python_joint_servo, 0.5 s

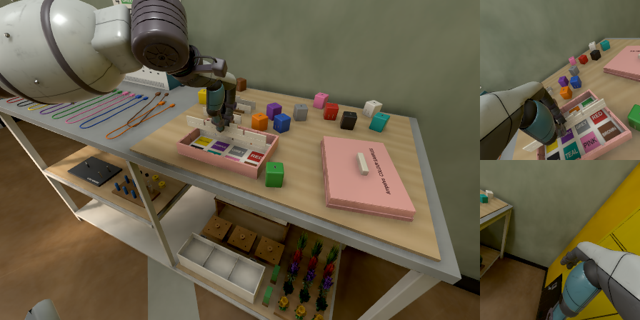R joints 43 98 18 109 93 -76 22, 634 -538 248, 0 0 -100, 100 0 0, 119, tips 21 -14 152, 30 130 154, 6 130 155. L joints 123 89 -71 137 65 -81 62, 588 400 106, 6 2 -100, -97 -24 -6, 0, tips 21 -49 152, 29 -66 154, 6 -67 154. Torso joints 269. Base. Head 40 39. Camera 246 55 378, 59 50 -63, 64 -77 0
right.servo_j([0.757, 1.711, 0.313, 1.895, 1.618, -1.324, 0.376])
right.gripper.move(0.119)
right.move_thumb(0.021, -0.014, 0.152)
right.move_index(0.030, 0.130, 0.154)
right.move_middle(0.006, 0.130, 0.155)
left.servo_j([2.142, 1.553, -1.241, 2.384, 1.131, -1.415, 1.082])
left.gripper.move(0.000)
left.move_thumb(0.021, -0.049, 0.152)
left.move_index(0.029, -0.066, 0.154)
left.move_middle(0.006, -0.067, 0.154)
torso.move(0.269)
base.move(0.000, 0.000, 0.000)
head.move(0.699, 0.681)

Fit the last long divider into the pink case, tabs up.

left.servo_j([2.114, 1.560, -1.255, 2.395, 1.108, -1.390, 1.098])
left.move_thumb(0.023, -0.066, 0.146)
left.move_index(0.029, -0.055, 0.150)
left.move_middle(0.006, -0.062, 0.152)
head.move(0.696, 0.682)
